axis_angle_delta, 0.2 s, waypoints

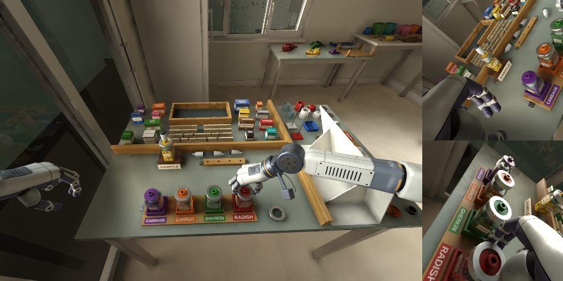R 424 -140 122, 0 -1 -100, 16 99 -1, 51, tips 14 13 124, 24 80 125, 6 79 125, -10 43 56, -22 42 51. L 331 349 303, 0 0 -100, -87 50 0, 26, tips 15 -26 124, 23 -67 125, 6 -67 125, -10 -40 66, -21 -39 60. Base. Camera 131 -3 699, 70 -3 -72, -4 -100 0

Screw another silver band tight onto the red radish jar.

right position: -0.3 0.2 -0.1; rotation: 0.00 -0.01 -1.00 20.9; gripper: 3.5; thumb: 0.6 4.6 -1.5; index: -0.3 -2.3 -0.5; middle: 0.0 -2.0 -0.5; ring: -0.1 0.1 0.0; little: 0.0 0.0 0.0
left position: 0.0 0.0 0.0; gripper: 2.6; thumb: 0.1 0.0 -0.1; index: 0.0 0.0 0.0; middle: 0.0 0.0 0.0; ring: 0.0 0.0 0.0; little: 0.0 0.0 0.0
base: 0.0 0.0 0.0
